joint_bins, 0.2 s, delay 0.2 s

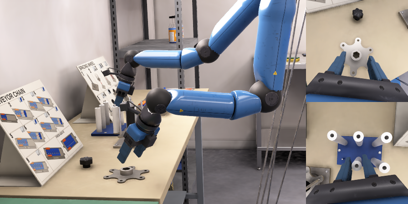R joints 7 37 55 8 -71 158, 722 -268 95, 37 9 -93, 24 -97 0, 32. L joints 22 0 99 29 -78 126, 524 284 70, 50 -30 -81, -51 -86 0, 61. Torso joints 796. Base. Camera 145 1691 517, 20 -96 -19, -98 -20 -5

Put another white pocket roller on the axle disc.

128 128 133 128 124 129 27 128 128 128 128 128 128 164 128 128 128 128
